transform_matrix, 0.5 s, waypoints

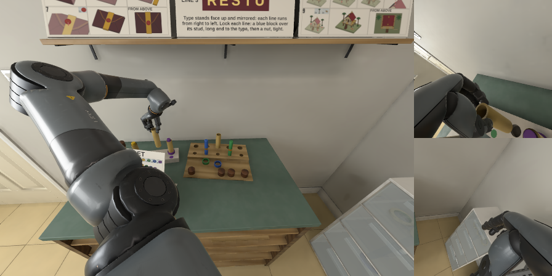R 543 -205 431, 0 0 -100, 100 0 0, 96, tips 17 -13 122, 29 106 123, 6 107 125, -18 107 121. L 266 743 214, -1 -1 -100, 40 -92 0, 22, tips 16 -29 123, 25 -67 124, 6 -67 124, -13 -42 57. Base. Head 52 37. Camera 104 69 635, 49 63 -60, 79 -62 0
right matrix: 0.001 1.000 0.000 0.543 1.000 -0.001 0.000 -0.205 0.000 0.000 -1.000 0.431; gripper: 0.096; thumb: 0.017 -0.013 0.122; index: 0.029 0.106 0.123; middle: 0.006 0.107 0.125; ring: -0.018 0.107 0.121
left matrix: 0.917 0.398 -0.014 0.266 0.398 -0.917 -0.007 0.743 -0.016 0.001 -1.000 0.214; gripper: 0.022; thumb: 0.016 -0.029 0.123; index: 0.025 -0.067 0.124; middle: 0.006 -0.067 0.124; ring: -0.013 -0.042 0.057
base: 0.000 0.000 0.000
head: 0.908 0.647

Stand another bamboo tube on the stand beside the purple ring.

left matrix: 0.917 0.398 -0.014 0.266 0.398 -0.917 -0.005 0.743 -0.014 -0.001 -1.000 0.172; gripper: 0.007; thumb: 0.021 -0.059 0.111; index: 0.024 -0.051 0.119; middle: 0.006 -0.051 0.118; ring: -0.013 -0.041 0.058
